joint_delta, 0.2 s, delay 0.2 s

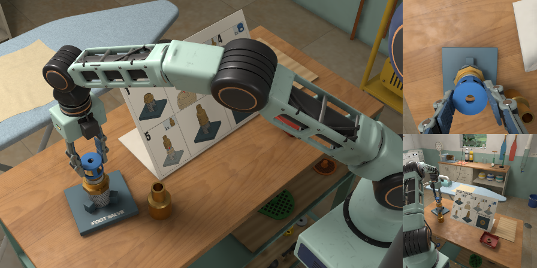R joints -47 51 -18 61 14 69 27, 533 391 176, 1 -1 -100, 7 -100 1, 47. Torso joints 373. Base. Camera -191 638 1097, 52 -41 -75, -61 -79 1

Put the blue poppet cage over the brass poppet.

R501510503505501485500490
